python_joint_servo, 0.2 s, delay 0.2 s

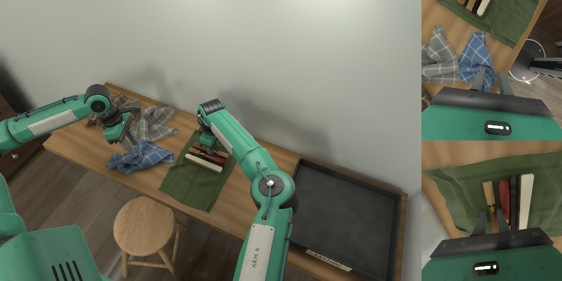R joints 95 -5 -109 51 -75 78 -40, 703 84 22, 0 -1 -100, -100 -6 0, 24. L joints 79 66 -70 111 103 -86 -25, 528 299 122, 1 -35 -94, -94 -33 11, 31. Torso joints 579. Base. Camera 133 -191 927, 53 26 -80, 44 -90 0
right.servo_j([1.651, -0.088, -1.901, 0.887, -1.302, 1.368, -0.694])
right.gripper.move(0.024)
left.servo_j([1.371, 1.155, -1.215, 1.941, 1.800, -1.502, -0.433])
left.gripper.move(0.031)
torso.move(0.579)
base.move(0.000, 0.000, 0.000)

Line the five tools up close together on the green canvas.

right.servo_j([1.648, -0.087, -1.902, 0.891, -1.305, 1.363, -0.691])
